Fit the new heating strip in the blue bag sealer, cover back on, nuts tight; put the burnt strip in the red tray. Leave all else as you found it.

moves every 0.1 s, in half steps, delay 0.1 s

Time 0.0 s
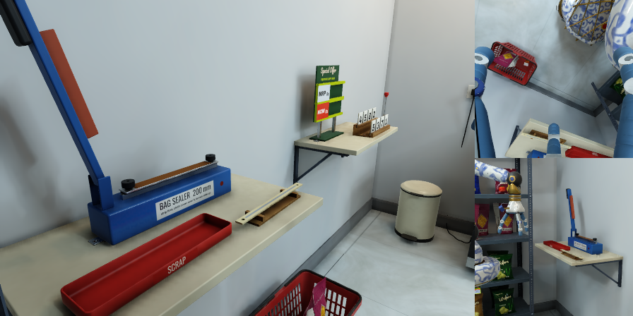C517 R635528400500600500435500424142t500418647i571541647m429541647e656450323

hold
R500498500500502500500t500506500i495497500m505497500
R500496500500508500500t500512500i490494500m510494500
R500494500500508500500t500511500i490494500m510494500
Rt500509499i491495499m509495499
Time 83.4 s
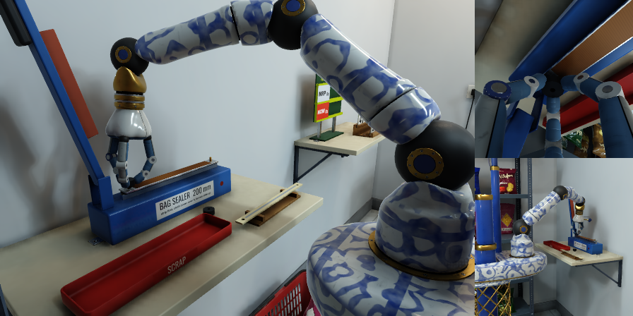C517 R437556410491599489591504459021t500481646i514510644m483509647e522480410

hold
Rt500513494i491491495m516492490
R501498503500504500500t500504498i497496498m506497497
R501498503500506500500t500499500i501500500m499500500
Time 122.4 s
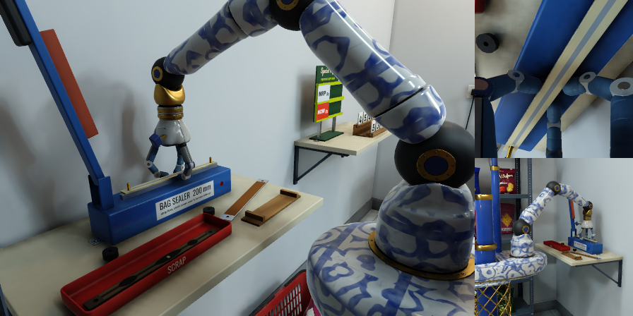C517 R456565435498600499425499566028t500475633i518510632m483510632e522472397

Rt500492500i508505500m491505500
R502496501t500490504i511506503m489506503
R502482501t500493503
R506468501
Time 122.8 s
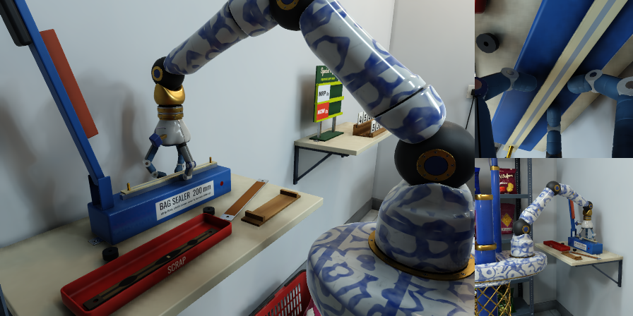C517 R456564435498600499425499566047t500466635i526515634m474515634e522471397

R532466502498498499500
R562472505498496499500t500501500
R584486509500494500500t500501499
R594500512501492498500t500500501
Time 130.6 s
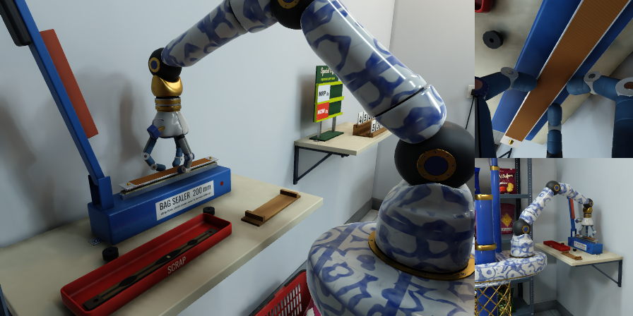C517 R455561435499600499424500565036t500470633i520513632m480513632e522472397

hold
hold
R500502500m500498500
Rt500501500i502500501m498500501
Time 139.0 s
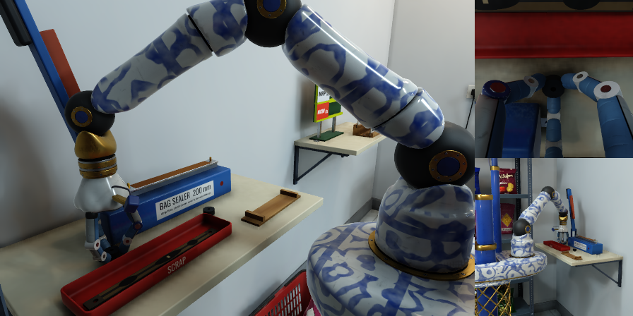C517 R436579378500600499407500464021t500481646i515509646m484509646e509479381

R501482498
R500484500
R500490500
hold
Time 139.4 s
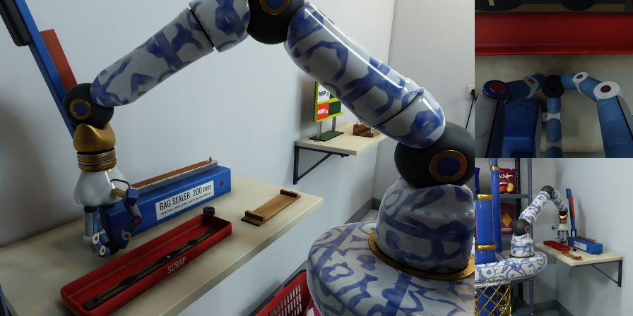C517 R436575378500600499407500464021t500481646i515509646m484509646e510478381

hold
R503482495500494500500
R507462490500488500500
R521442493500478500500
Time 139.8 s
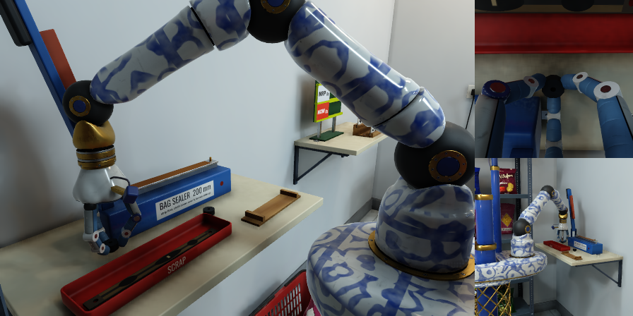C517 R436572378500600499408500462021t500481646i515509646m484509646e511476380

R536430499500470500500
R548430525500468500500
R551438551500468500500
R544450574498470499500
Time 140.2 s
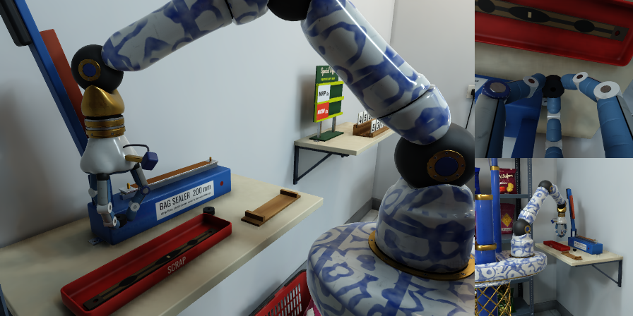C517 R445558380500600500418500443021t500481646i515509646m484509646e523466383

R529460587499472497500
R509470593501468498500i482488489m519489489
R485474591500462500500
R459476576500456500500
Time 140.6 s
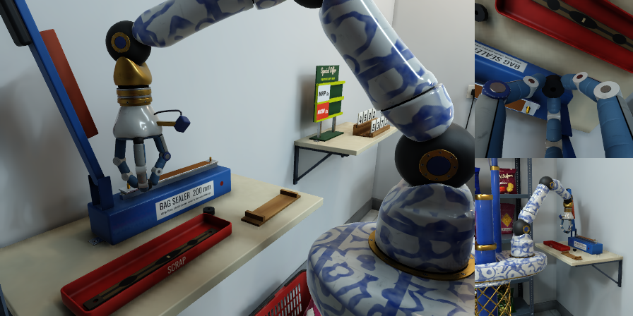C517 R449550399500600499434500425021t500481646i515509646m484509646e526466391

R441480554500452500500
R442486528502460501500
R456490512502472501500
R479496503502486501500
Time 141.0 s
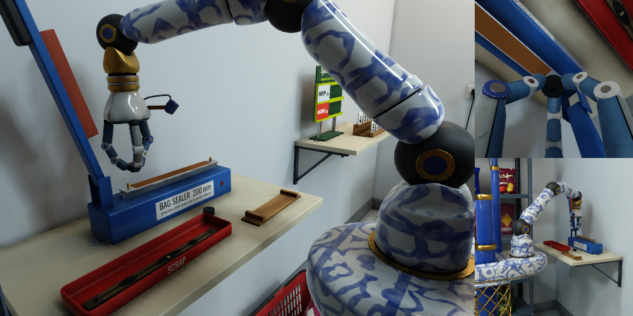C517 R438546409501600499460500408021t500481646i515509646m484509646e516476396

R494500499
R499500497500498500500
R501500498500500500500
R500502500
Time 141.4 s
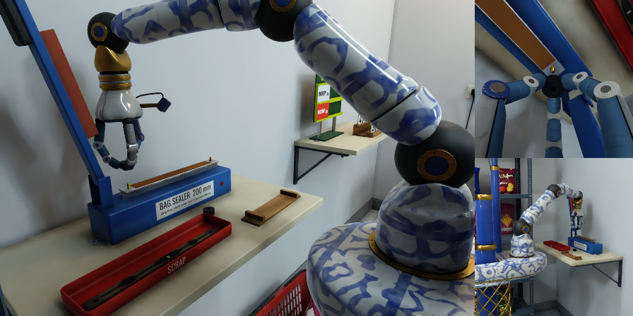C517 R436546409501600500465500406021t500481646i515509646m484509646e516477395

R500512500
R498526499
R497534501
R497532501
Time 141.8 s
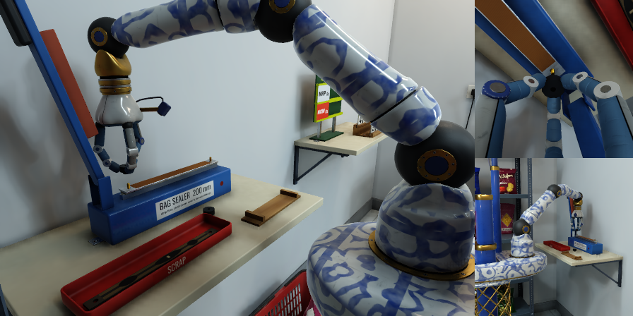C517 R436550409501600500464500407021t500481646i515509646m484509646e515478396

R500524500
R501516498
R500508500
hold
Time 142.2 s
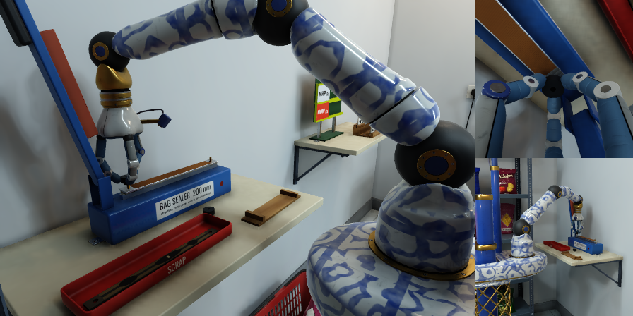C517 R436555409501600500464500407021t500481646i515509646m484509646e514478396

hold
hold
R500504500i483488490m518489490
R500508500t500515493i484488490m517489490
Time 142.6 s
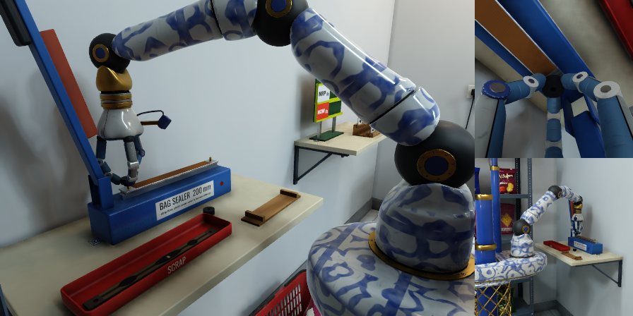C517 R436555409501600500464500407021t500481646i516509646m484509646e514478396

R500506500500502500500i485489491m516490491
R500502500499506502500t500514494
R502502501493516505500m515490491
R503500504487526509500
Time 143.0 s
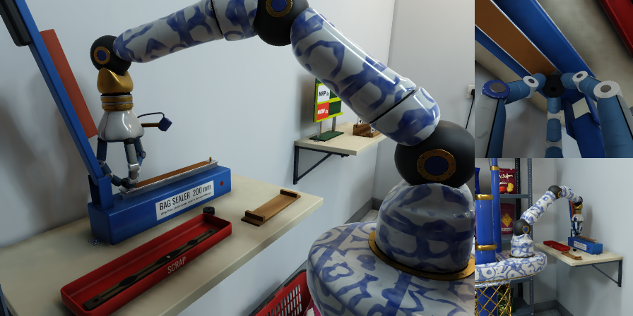C517 R436556409499600498459498409021t500481646i516508646m484509646e515478397

R504500506483532512500
R504500506481538511500
R505500504484562501500
R504500502488590492500
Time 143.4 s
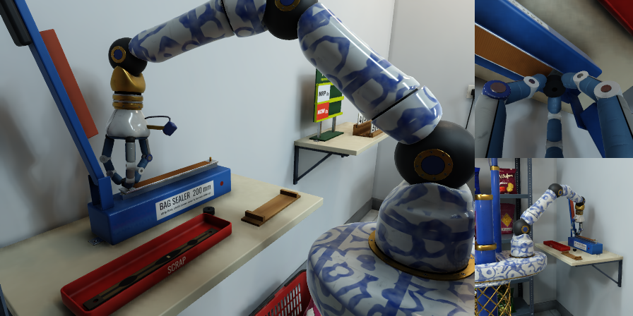C517 R436556410491599488426485435021t500483645i517510647m484511646e519475399

R500500500490604489500t500511495m515488491
R500500500488606488500
R500500500488606488500
R500500500488606488500
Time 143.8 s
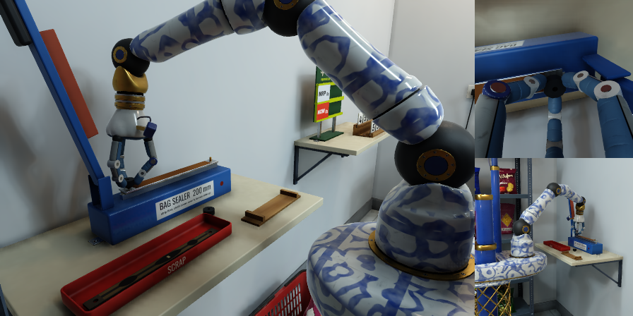C517 R437556410490599488401490499021t500482646i517509647m485510646e518474395

R501500498488604488500i482490490m513488492
R501500498490596489500
R501500498494560495500
R500500500496522498500
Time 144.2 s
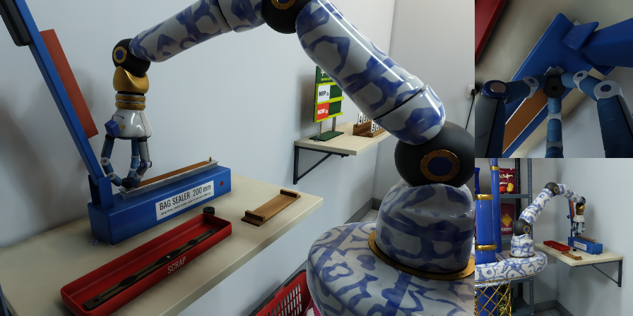C517 R437556410489599488420498560021t500481646i517509647m485510646e518473391

hold
R500500500500500500500m512489493
R501500498i481491489
hold
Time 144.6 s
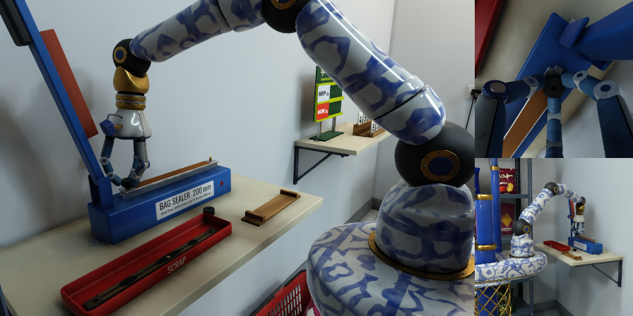C517 R437556410489599488421499562021t500481646i517509647m485510646e517473391

Rt500509496i486493493m509492495
Rt500503499i495497498m503497499
R500500500499498502500t500499500i501500500m500501500
R500500500499496502500t500499500i501500500m499500500
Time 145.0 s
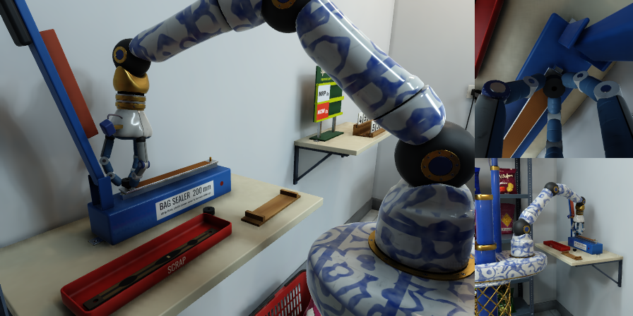C517 R437556410489599488421499561023t500480646i518509648m484510646e517473391

R500500500500490500500t500498500i502500500m499501500
R500500500505456504500t500498500i502501500m498501500
R500500500508422511500t500494500i506503499m495502500
R500500500509406513500i505503499m495502500
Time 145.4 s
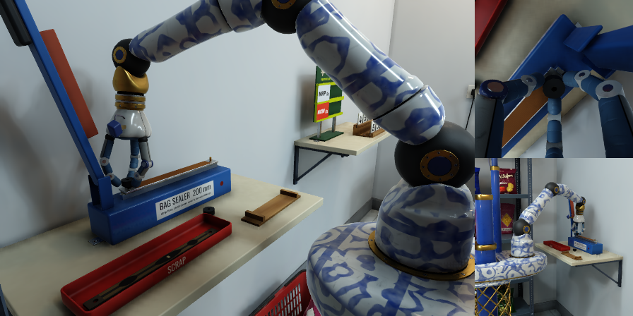C517 R437556410489599488406494533029t500477646i520511647m482512646e518473393

R500500500510402511500i503502499
R500500500510402511500i501501500m497501501
R502498501510402511500
R502498501510402511500
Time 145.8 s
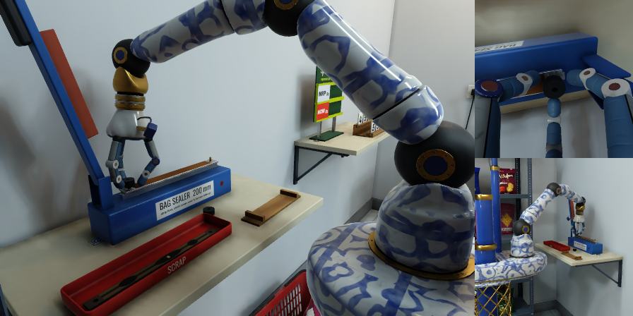C517 R437556410490599488409486460037t500473646i524513647m477513647e519474397

R500500500509404513500
R499500502509404513500
R500500500510404511500
R500500500510402511500
